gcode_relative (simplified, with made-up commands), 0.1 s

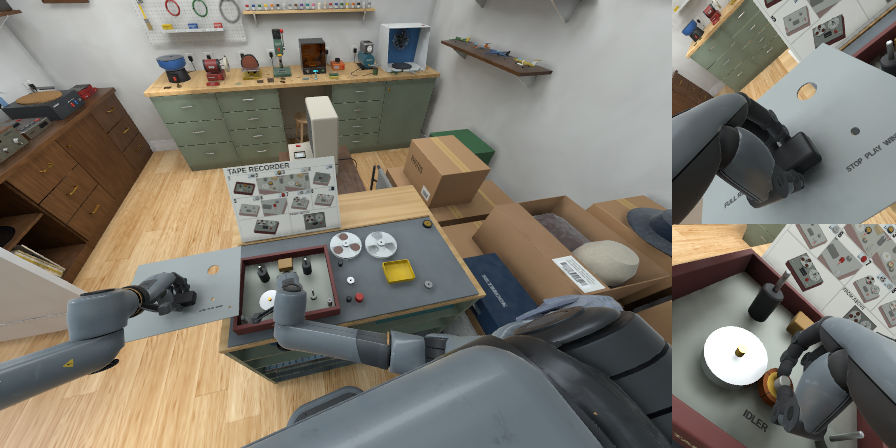R 469 18 47, 5 0 -100, 100 -5 5, 1, tips 17 33 107, 25 57 110, 6 44 67, -13 40 60. L 505 295 154, -1 0 -100, -99 14 1, 29, tips 18 -24 123, 26 -69 125, 6 -69 125, -14 -68 121. Base. Head -19 49. Camera 126 -25 753, 62 -22 -75, -33 -94 0

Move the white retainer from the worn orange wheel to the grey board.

T1 G91 G1 X-0.1 Y0.0 Z2.6 A0.0 B0.0 C0.0 S0.0
T1 M100 (thumb) 0.3 1.5 -0.8
T1 M100 (index) 0.0 -1.5 -1.1
T1 M100 (middle) 0.0 0.0 -1.8
T2 G91 G1 X0.0 Y0.0 Z0.0 A0.0 B0.0 C0.0 S14.1
